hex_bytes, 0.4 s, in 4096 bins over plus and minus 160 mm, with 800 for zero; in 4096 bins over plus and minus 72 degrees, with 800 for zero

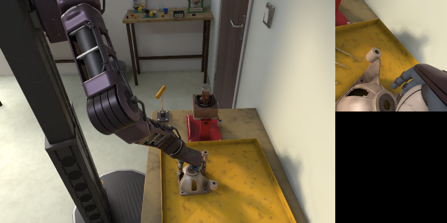R 56 688 528, 0 100 -6, 100 0 9, 45, tips 13 0 104, 13 79 105, 6 36 62, -8 34 55, -18 33 50. Base. Camera 767, -3 62 78, 100 4 0

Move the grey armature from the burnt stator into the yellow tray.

7FC7F37758008008006EC800800800800800800800800800800800800800800800800800800
